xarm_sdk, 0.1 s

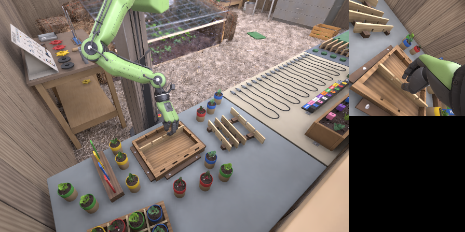R 334 -473 886, -11 -23 -97, 85 -53 3, 11, tips 15 34 124, 24 59 125, 6 59 125, -10 43 56. Base. Camera 563 -949 1485, -28 66 -69, 93 37 -2
arm.set_servo_cartesian([334.0, -473.1, 886.0, 178.4, 14.8, 57.8])
arm.set_gripper_position(94)
arm.move_thumb(15.2, 33.7, 124.4)
arm.move_index(23.8, 59.2, 125.0)
arm.move_middle(6.4, 59.3, 125.1)
arm.move_ring(-10.0, 43.4, 56.0)
base.move(0.0, 0.0, 0.0)

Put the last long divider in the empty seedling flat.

arm.set_servo_cartesian([339.1, -485.4, 904.5, 175.9, 16.0, 63.0])
arm.set_gripper_position(225)
arm.move_thumb(15.3, 26.8, 124.3)
arm.move_index(23.8, 66.7, 125.0)
arm.move_middle(6.4, 67.1, 125.1)
arm.move_ring(-9.9, 42.2, 61.3)
